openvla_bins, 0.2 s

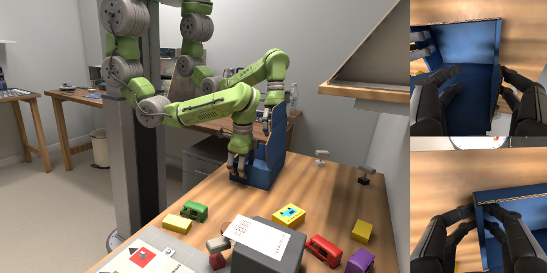R 119 118 793, 3 90 44, 56 -38 74, 3, tips 18 -12 145, 18 7 145, -18 10 146, -18 -9 145. L 257 -17 879, 2 99 10, 56 -9 82, 63, tips 18 42 147, 18 -37 146, -18 -37 146, -18 37 147. Base. Camera 1199, 3 -94 -34

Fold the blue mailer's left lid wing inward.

128 128 128 128 128 128 0 128 128 128 128 128 128 128 128 128 128 128 128 116 140 125 123 128 109 133 128 132 129 128 120 129 128 120 129 128 136 129 128 128 128
